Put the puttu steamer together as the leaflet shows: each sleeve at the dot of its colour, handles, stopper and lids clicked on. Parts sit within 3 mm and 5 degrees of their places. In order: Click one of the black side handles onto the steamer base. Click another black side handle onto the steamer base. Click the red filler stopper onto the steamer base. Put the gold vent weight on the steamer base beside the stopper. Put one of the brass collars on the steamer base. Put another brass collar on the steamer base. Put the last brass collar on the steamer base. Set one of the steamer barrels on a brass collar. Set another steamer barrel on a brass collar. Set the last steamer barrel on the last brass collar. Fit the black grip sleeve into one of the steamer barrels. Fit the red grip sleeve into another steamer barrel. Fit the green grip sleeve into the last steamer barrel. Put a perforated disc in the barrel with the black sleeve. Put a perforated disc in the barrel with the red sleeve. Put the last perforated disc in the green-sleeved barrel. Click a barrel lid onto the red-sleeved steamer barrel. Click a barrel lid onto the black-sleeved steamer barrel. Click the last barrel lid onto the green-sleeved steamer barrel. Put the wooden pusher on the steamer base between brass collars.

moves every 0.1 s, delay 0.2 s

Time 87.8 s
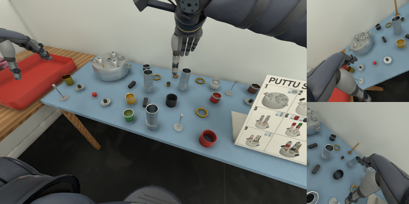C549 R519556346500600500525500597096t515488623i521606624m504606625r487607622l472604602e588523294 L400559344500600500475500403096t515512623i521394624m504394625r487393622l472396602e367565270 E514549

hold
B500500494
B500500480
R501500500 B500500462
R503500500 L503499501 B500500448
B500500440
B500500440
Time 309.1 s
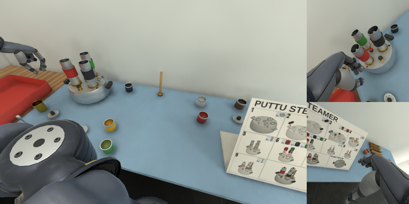C545 R641569245500600500564500577096t515488623i521606624m504606625r487607622l472604602e613552153 L369576376500600501462501408013t515467624i524440625m507440625r490461563l479461557e378550282 E540545

L477524459499510500500r500499501
L477526459500509500500r500499501
L478527461500509500500
L480528464500509500500
L484527471499507500500
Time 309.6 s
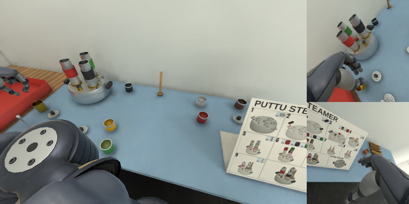C545 R641569245500600500564500577096t515488623i521606624m504606625r487607622l472604602e614552153 L357588353500600501446501416013t515467624i524440625m507440625r490460565l478461559e377559268 E540545

L489524481499504500500
L494517490499502501500
L498508496
L500501499500501500500
hold
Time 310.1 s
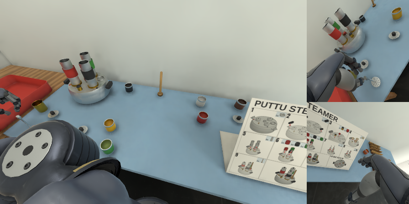C545 R641569245500600500564500577096t515488623i521606624m504606625r487607622l472604602e614552153 L349601340500600500437500422013t515467624i524440625m507440625r490460566l478461559e379565262 E540545

hold
Lt500506500i500493500m500493500
hold
hold
hold
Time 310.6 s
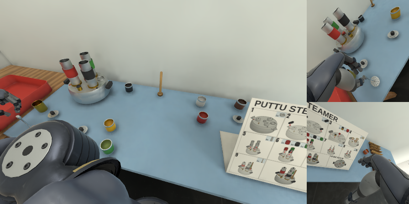C545 R641569245500600500564500577096t515488623i521606624m504606625r487607622l472604602e614552153 L349602339500600500436500423018t515470624i524437625m507437625r490460566l478461559e379565262 E540545

L500503500t500501500
L500511501
L500517501500499500500
L500517500
L500512500
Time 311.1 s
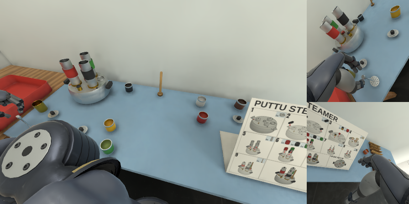C545 R641569245500600500564500577096t515488623i521606624m504606625r487607622l472604602e613552153 L349605340500600500436500423026t515473624i524433625m507433625r490460566l478461559e379566263 E540545

hold
L500501500
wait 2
Lt500496500i500504500m500505500
hold
Lt500496500i500504500m500505500
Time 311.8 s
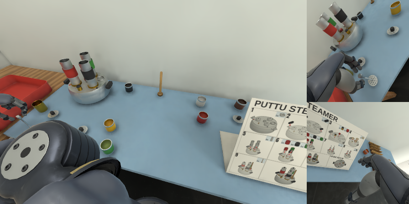C545 R641569245500600500564500577096t515488623i521606624m504606625r487607622l472604602e614552153 L349609340500600500437500422026t515473624i524433625m507433625r490460566l478461559e379569262 E540545

Lt500496500i500504500m500505500
Li500504500m500505500
Lt500496500i500504500m500505500
Lt500496500i500504500m500505500
Lt500496500i500504500m500505500
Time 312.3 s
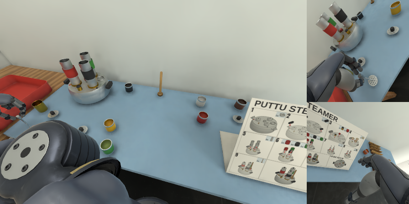C545 R641569245500600500564500577096t515488623i521606624m504606625r487607622l472604602e614552153 L349609340500600500437500422013t515468624i524439625m507441625r490460566l478461559e379569262 E540545

Lt500501500i500504500m499500500
Li500505500m500499499
Li500505500
Lt500497500i500501500m500501500
Lt501492498i499501499m500504499r500500499l500500499
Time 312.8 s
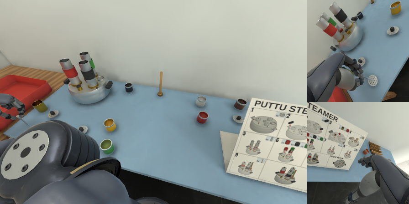C545 R641569245500600500564500577096t515488623i521606624m504606625r487607622l472604602e614552153 L349609340500600500437500422008t515467625i524444626m506444625r490460566l478461559e379569262 E540545

Lt501493498i499500499m500503499r500500497l501499498
L500495500t501494498i499502499m500503499l501500497
L500483500t500494499i499504499m499504499r500500497l501500497
L501470501t500493499r500500497l500500498
L504459505500498500500r500500497l500500498
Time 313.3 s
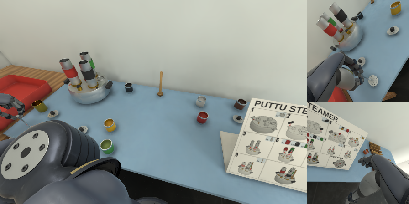C545 R641569245500600500564500577096t515488623i521606624m504606625r487607622l472604602e614552153 L349608340500600500437500422006t515465624i524445625m507444625r490460564l479460557e379569262 E540545

L508453512500496500500l500499498e496475506
L512453520500493500500t501492497i499504498m500504498r500499498e497475508
L516456526500491500500l500499498e498477510
L519459530500490500500r499499498
L521462533500489500500
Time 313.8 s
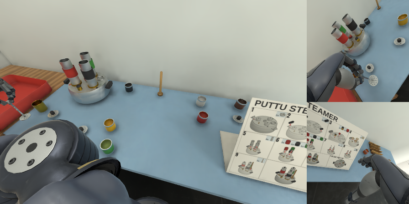C545 R641569245500600500564500577096t515488623i521606624m504606625r487607622l472604602e614552153 L352587345500600500442500419005t515465625i524445626m506445626r491460560l479460554e378558265 E540545

L522464535500488500500t501491498i499505499m500504498r499499498l500499499
L523466536500487500500l500499499
L524468537500486500500i499505498m500505498r500499498l500499499
L524470538500486500500t500491497r500499499
L524471539500486500500
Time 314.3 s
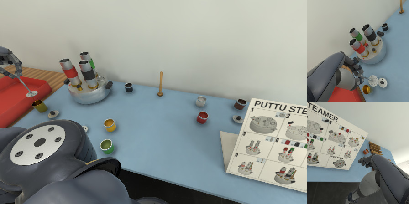C545 R641570245500600500564500577096t515488623i521606624m504606625r487607622l472604602e613552153 L363567362500600500460500408005t515465624i524445626m506445625r490458557l478459552e378546274 E540545

L525472540501486500500e509474527
L526474540501486500500e511475529
L526475541500486500500
L526476542500485500500
L527479543501485500500
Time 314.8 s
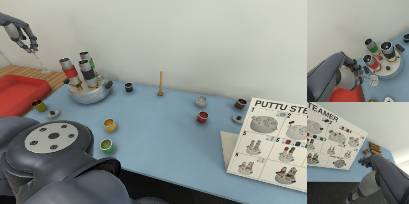C545 R641569245500600500564500577096t515488623i521606624m504606625r487607622l472604602e614552153 L377551384500600499485499401005t515465624i524446625m506445625r490458557l478458551e382533288 E540545

L528481543501485500500
L527485541501485500500e524486539
L524490538501486501500e524492537
L521493535501488501500e525492533
L521502534500488500500
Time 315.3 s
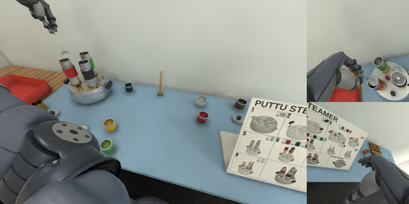C545 R641569245500600500564500577096t515488623i521606624m504606625r487607622l472604602e614552153 L391540406500600499513499401005t515465624i524446625m506445625r490458557l478458551e393523310 E540545

L523512534500488500500
L518519526501491500500
L508522512
L501517502
hold
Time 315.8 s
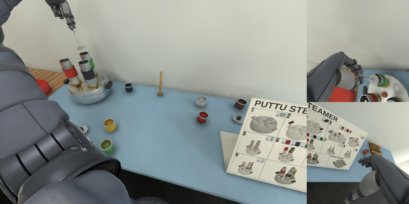C545 R641569245500600500564500577096t515488623i521606624m504606625r487607622l472604602e613552153 L402543424500600499534499406005t515465624i524446625m506445625r490458557l478458551e406519325 E540545

hold
hold
hold
L500502500500499502500
L501504500501499505500
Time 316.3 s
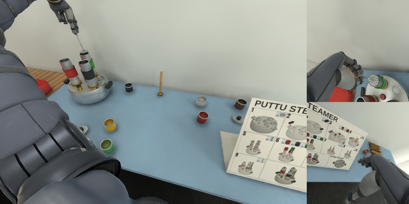C545 R641569245500600500564500577096t515488623i521606624m504606625r487607622l472604602e613552153 L403547424500600500535500406005t515465624i524446625m506445625r490458557l478458551e405521324 E540545

L502504500501500505500
L502504500
L501505500
L500506500
L499505500
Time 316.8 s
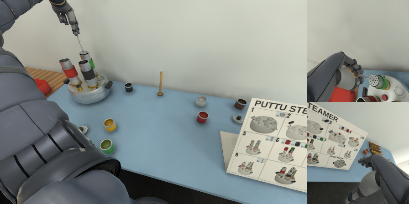C545 R641569245500600500564500577096t515488623i521606624m504606625r487607622l472604602e613552153 L403549425495600501535503406005t515465624i524446625m506445625r490458557l478458551e404521324 E540545

hold
hold
hold
hold
hold
L499499500i499504499m500506497r500499499l500500499
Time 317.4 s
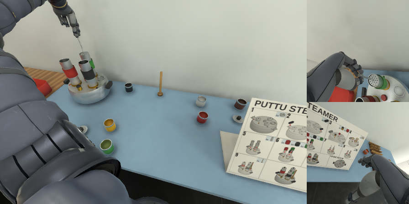C545 R641569245500600500564500577096t515488623i521606624m504606625r487607622l472604602e614552153 L403551425495600501535502406005t515465624i524446625m506445625r490458557l478458551e403522324 E540545

hold
hold
L500502499
L499512499500500501500
L499523499
L500532500e491514497
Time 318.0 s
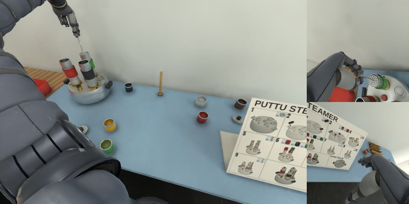C545 R641569245500600500564500577096t515488623i521606624m504606625r487607622l472604602e614552153 L403551424495600501535503406005t515465624i524445625m507445625r490457556l478458550e403522324 E540545

L501536500
L500535500
L500531500
L500524500
L500516499
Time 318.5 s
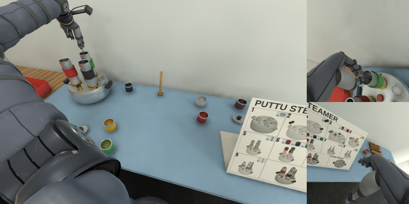C545 R641569245500600500564500577096t515488623i521606624m504606625r487607622l472604602e614552153 L403567424494600501535503406005t515465624i524446625m507445625r490457556l478458550e399530322 E540545

L500508499
hold
hold
Lt500493498i499503499m499504498
Lt500498499i500501499m500502499
